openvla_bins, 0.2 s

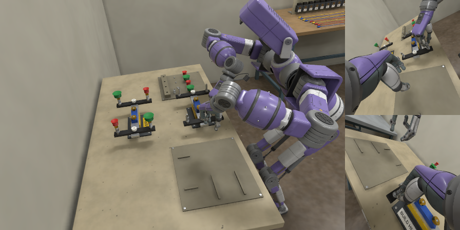R 222 -26 1180, 5 82 58, -79 39 -48, 6, tips 16 31 124, 16 59 126, 7 45 63, -10 43 56. L 157 35 974, 9 80 60, 50 48 -72, 42, tips 15 -18 124, 24 -75 126, 6 -75 125, -10 -40 66. Base. Camera 825, -9 -79 -60

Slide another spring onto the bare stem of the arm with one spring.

128 131 130 128 128 128 0 128 128 128 128 128 128 128 128 128 128 128 128 128 128 128 128 128 128 110 128 128 128 128 128 128 128 128 128 128 128 128 128 128 128
